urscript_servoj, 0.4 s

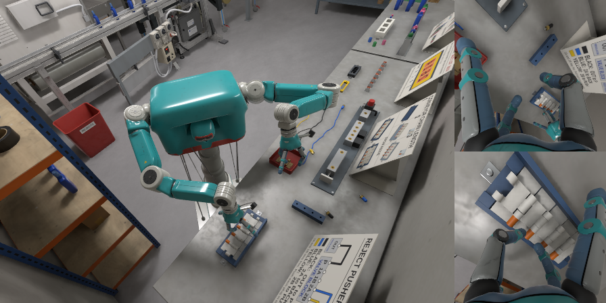R joints 77 8 -60 62 -116 85 -65, 526 47 45, 15 11 -98, 63 -78 1, 22, tips 0 -18 124, 95 0 109, 0 18 123, -96 0 109. L joints 52 80 -28 135 -99 97 103, 395 325 202, 40 5 -92, 70 63 34, 46, tips 0 29 123, 94 0 110, 0 -30 123, -96 0 108. Torso joints 469. Camera 926 14 995, -64 7 -76, 22 97 -11
servoj([1.3413, 0.1435, -1.0475, 1.0844, -2.0274, 1.4866, -1.1330]) # right
rq_move(210) # right
set_thumb([0.000, -0.018, 0.124]) # right
set_index([0.095, 0.000, 0.109]) # right
set_middle([0.000, 0.018, 0.123]) # right
set_ring([-0.096, 0.000, 0.109]) # right
servoj([0.9120, 1.3930, -0.4945, 2.3581, -1.7304, 1.6974, 1.7995]) # left
rq_move(163) # left
set_thumb([0.000, 0.029, 0.123]) # left
set_index([0.094, 0.000, 0.110]) # left
set_middle([0.000, -0.030, 0.123]) # left
set_ring([-0.096, 0.000, 0.108]) # left
set_torso([0.469])

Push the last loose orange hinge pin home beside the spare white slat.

servoj([1.3094, 0.3018, -1.0153, 1.3909, -2.0605, 1.4898, -1.0123]) # right
rq_move(209) # right
set_thumb([0.000, -0.018, 0.123]) # right
set_index([0.096, 0.000, 0.109]) # right
servoj([0.9100, 1.3946, -0.4937, 2.3583, -1.7313, 1.6954, 1.7983]) # left
rq_move(162) # left
set_index([0.097, 0.000, 0.108]) # left
